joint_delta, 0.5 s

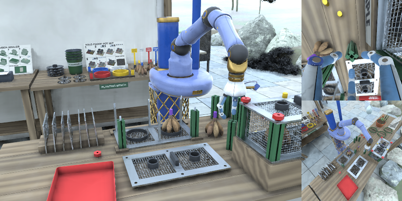R joints -12 54 -22 68 20 62 27, 644 1 157, -1 0 -100, 78 -62 -1, 56, tips 0 -36 147, 31 18 147, -31 18 147. Torso joints 583. Base. Camera 1543 -587 584, -91 24 -33, 27 96 -3

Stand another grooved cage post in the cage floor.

R497542495500525463572487t500508500i492496500m508496500 B500500500
